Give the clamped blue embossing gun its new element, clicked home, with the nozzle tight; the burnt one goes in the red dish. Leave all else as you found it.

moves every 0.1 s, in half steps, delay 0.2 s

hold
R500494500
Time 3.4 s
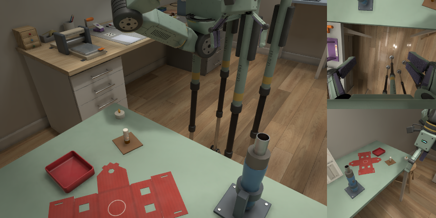C535 R549564415505597475417518553120e467546449

R500484500e500484500
R500474500e500472500
R500476500e498474500
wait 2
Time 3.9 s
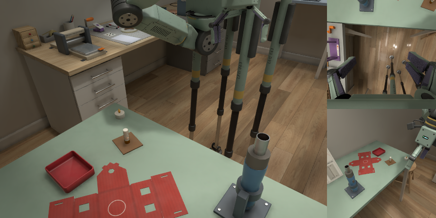C535 R549560415505597475417518553120e468541449

R500500500
hold
hold
hold
B498506500
B495515500
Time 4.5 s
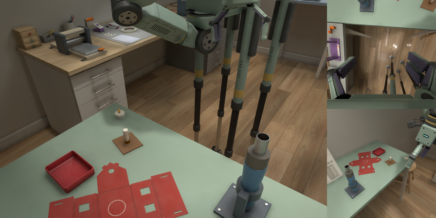C535 R549560415505597475417518553120e468541449

B492523500
B491525500
B493522500
B496512500
hold
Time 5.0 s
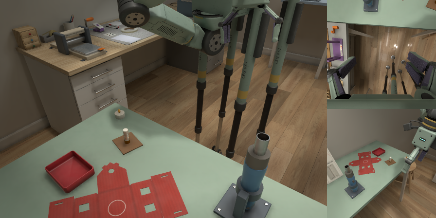C535 R558560410505597475417517553120e477541443

hold
hold
hold
hold
hold
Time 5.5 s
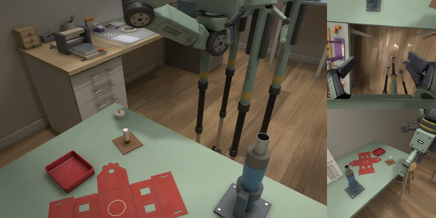C535 R559560409505597475417518553120e477541442

R493502458504514498460
R489506417510530495460
R485508397511538493460
R485508397510538495460e524490477
R485506399510536495460e529486475
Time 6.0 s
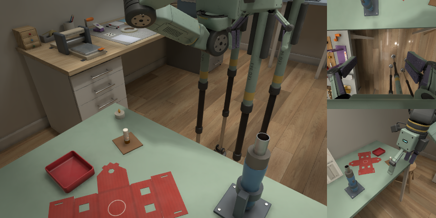C535 R557561395504598480428516568110e480541439

R485506397510538495464e533490470
R481508395510540497500e538494464
R481508397508538497500e542494461
R481508397508538497500e546496461
R477508398508538499500
